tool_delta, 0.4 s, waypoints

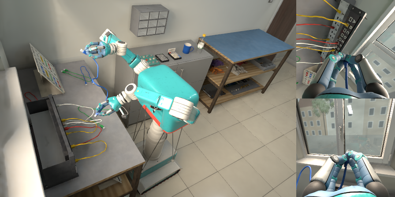R -225 568 963, -73 -19 -65, -57 71 43, 3, tips 0 2 120, 7 0 122, 0 18 122, -10 0 121. L -139 849 808, -77 56 -31, 27 -16 -95, 5, tips 0 4 121, 6 0 123, 0 -14 122, -16 0 122. Base. Camera 1164, 10 66 75, 99 -14 0

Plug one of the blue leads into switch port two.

R494572467468499499497t500521481i465500466m507463469r523509483 L433537462477488554495t500484488i472500478m500526482r527500483 B500500500
